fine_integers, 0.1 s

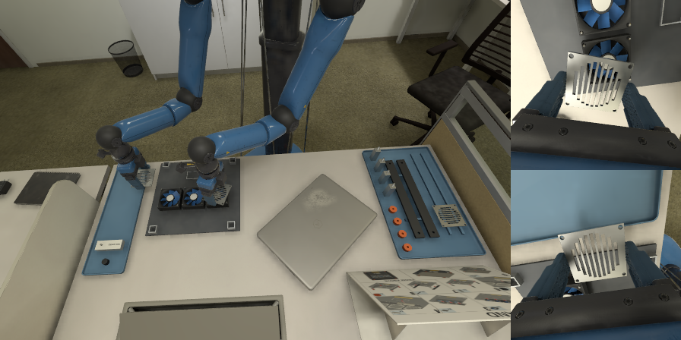R 522 -353 827, 0 0 -100, -92 -39 0, 79. L 504 -38 860, 1 -1 -100, -100 -5 -1, 79. Base. Camera 837 273 1598, -51 -24 -83, -35 94 -6
52172,-35271,82680,-26161,17388,45,7869,50395,-3768,86037,-22738,21667,-148,7870,0,0,0

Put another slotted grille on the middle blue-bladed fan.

52178,-35219,82717,-26164,17390,41,6917,51013,-7037,85489,-23834,20446,-142,6906,0,0,0
